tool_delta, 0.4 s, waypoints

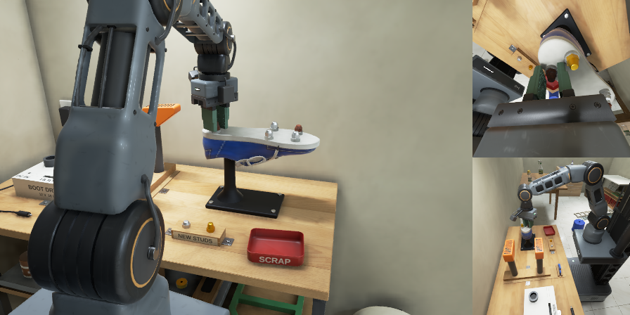R -49 252 805, 0 100 -1, 73 1 69, 23. Base. Camera 1203, 0 39 92, 100 1 0

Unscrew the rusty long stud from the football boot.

R500500500500501500477 B500500500
